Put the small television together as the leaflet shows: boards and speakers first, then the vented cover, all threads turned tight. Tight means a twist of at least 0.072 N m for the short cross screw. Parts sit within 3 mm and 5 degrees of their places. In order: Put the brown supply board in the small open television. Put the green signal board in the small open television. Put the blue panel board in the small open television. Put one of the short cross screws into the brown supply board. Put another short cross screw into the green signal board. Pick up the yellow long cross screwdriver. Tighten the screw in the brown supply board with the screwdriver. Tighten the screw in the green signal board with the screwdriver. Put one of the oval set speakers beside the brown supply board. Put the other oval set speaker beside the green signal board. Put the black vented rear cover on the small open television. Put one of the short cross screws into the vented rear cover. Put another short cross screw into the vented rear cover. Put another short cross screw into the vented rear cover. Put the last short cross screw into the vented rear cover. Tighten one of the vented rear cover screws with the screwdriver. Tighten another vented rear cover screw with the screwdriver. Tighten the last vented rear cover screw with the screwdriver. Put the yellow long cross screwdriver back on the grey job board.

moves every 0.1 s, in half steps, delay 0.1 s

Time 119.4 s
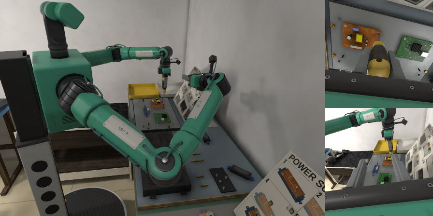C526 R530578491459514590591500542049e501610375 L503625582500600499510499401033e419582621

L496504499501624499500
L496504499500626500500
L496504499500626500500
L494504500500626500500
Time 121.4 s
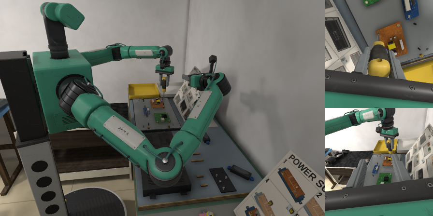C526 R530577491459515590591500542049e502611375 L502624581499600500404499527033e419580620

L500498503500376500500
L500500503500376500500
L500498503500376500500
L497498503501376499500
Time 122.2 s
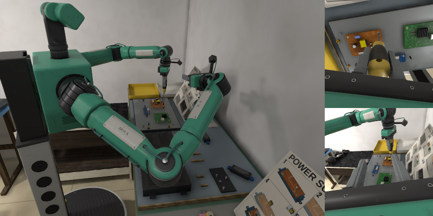C526 R530577491459515590591500542049e501611375 L503624582500600499495499400033e419581620

L496498504500376500500
L494496503500376500500
L493498502500376500500
L494498500500376500500
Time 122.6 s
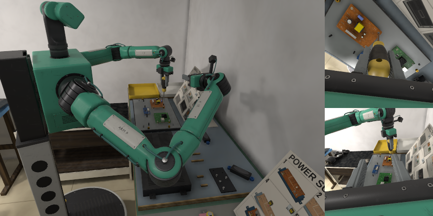C526 R530578491459514590591500542049e501610375 L503624583501600500575499434033e418581621

L494498500500376500500
L494498500500376500500
Re504502504 L493496499499384501500e501496499
L494498500499426501500
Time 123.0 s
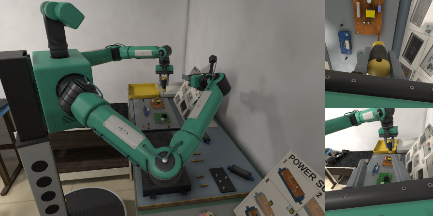C526 R530578491459514590591500542049e501610375 L502624583501600501599499517033e418581621

L497496500500472500500
L497498500
hold
L496500502500500500500
hold
L497502500
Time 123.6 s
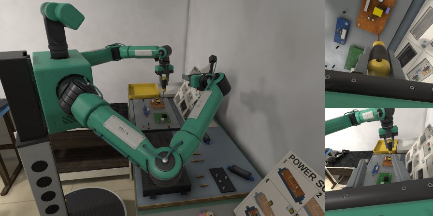C526 R530577491459514590591500542049e501610375 L502624582500600501592499538033e418580621

L497510500
L497512500499516499500
L499506501500548500500
L499504501500582500500
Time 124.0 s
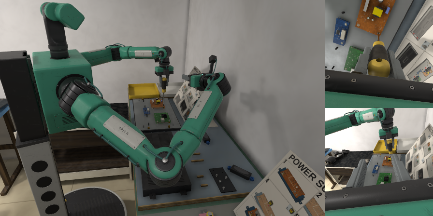C526 R530577491459514590591500542049e501610375 L502625582501600500594499535033e418581622

L500504500500606500500
L500504500500620500500
L499504499500626500500
L499504499500626500500
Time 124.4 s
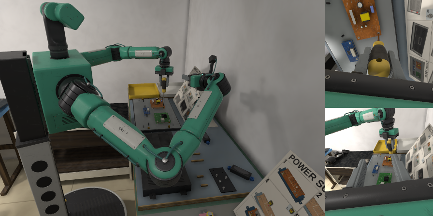C526 R530578491459514590591500542049e501610375 L502625582501600500594499467033e418581621

L499504499500626500500
L497504500499626501500
L496504499499626501500
L496504499500626500500
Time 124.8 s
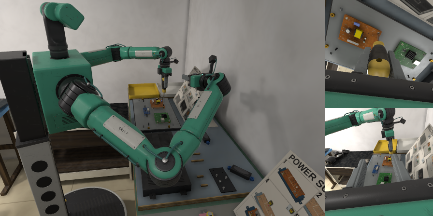C526 R530578491459514590591500542049e502610375 L503625582501600499532499405033e419582621

L496504499501626501500
L496504499501626501500
L494504500500624503500
L494504500500624503500e506498497
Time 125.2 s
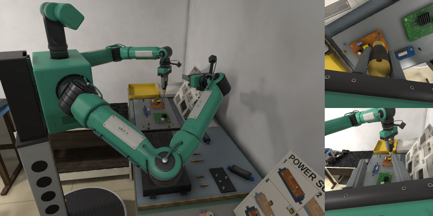C526 R529577491459514590591500542049e502610375 L503626581500600499446500416033e419582621

L493504502501626501500
L493504502501626501500
L494504503501624501500
L494504503501626501500
